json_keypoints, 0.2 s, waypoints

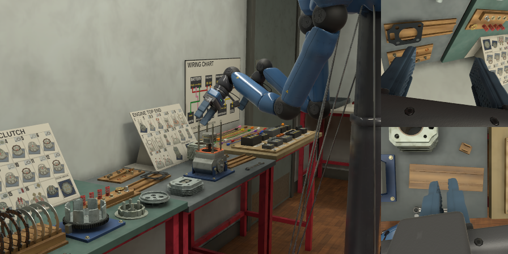R 369 -395 1063, 45 -27 -85, -28 -95 15, 12. L 532 -48 1055, 55 33 -77, 21 84 51, 71. Base. Camera 360 1911 1349, 11 -98 -17, -99 -11 0
{"right": {"points": [315.9, -362.9, 1165.9, 373.9, -380.1, 1061.1, 364.9, -410.1, 1065.8]}, "left": {"points": [466.8, -88.2, 1147.2, 541.8, -10.4, 1078.0, 522.9, -86.6, 1031.8]}, "base": [0.0, 0.0, 0.000]}

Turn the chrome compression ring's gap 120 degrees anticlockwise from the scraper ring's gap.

{"right": {"points": [315.8, -362.6, 1166.1, 373.8, -379.7, 1061.2, 364.8, -409.7, 1065.9]}, "left": {"points": [489.8, -127.3, 1175.7, 543.1, -61.0, 1079.6, 516.6, -143.3, 1051.2]}, "base": [0.1, -0.1, 0.000]}
